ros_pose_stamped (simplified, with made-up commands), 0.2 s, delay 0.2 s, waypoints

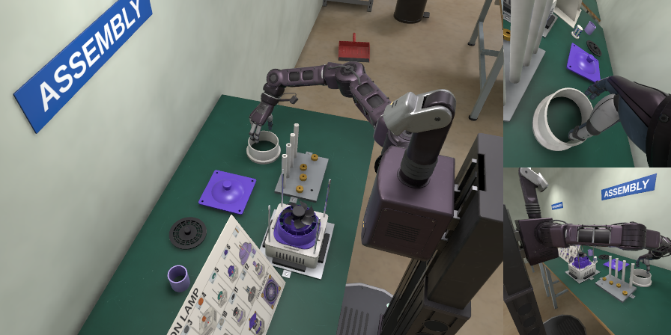R 517 -372 91, 0 0 -100, 39 92 0, 68, tips 12 -1 105, 20 79 105, 5 80 105, -8 34 55, -18 33 50. Base. Camera 169 662 1124, 24 -62 -74, -95 -32 -3
pose: {position: {x: 0.5169, y: -0.3720, z: 0.0907}, orientation: {x: 0.198, y: 0.980, z: 0.000, w: 0.001}}
gripper: {position: 0.0678}
thumb: {thumb_x: 0.0122, thumb_y: -0.0011, thumb_z: 0.1048}
index: {index_x: 0.0197, index_y: 0.0791, index_z: 0.1054}
middle: {middle_x: 0.0049, middle_y: 0.0795, middle_z: 0.1052}
ring: {ring_x: -0.0081, ring_y: 0.0335, ring_z: 0.0554}
little: {little_x: -0.0178, little_y: 0.0329, little_z: 0.0502}
base: {forward: 0.0000, left: 0.0000, turn_left: 0.000}

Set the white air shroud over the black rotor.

pose: {position: {x: 0.5157, y: -0.3701, z: 0.0737}, orientation: {x: 0.198, y: 0.980, z: 0.000, w: 0.001}}
gripper: {position: 0.0676}
thumb: {thumb_x: 0.0122, thumb_y: -0.0010, thumb_z: 0.1048}
index: {index_x: 0.0196, index_y: 0.0793, index_z: 0.1053}
middle: {middle_x: 0.0049, middle_y: 0.0797, middle_z: 0.1052}
ring: {ring_x: -0.0081, ring_y: 0.0335, ring_z: 0.0555}
little: {little_x: -0.0173, little_y: 0.0330, little_z: 0.0496}
base: {forward: 0.0002, left: -0.0003, turn_left: 0.000}
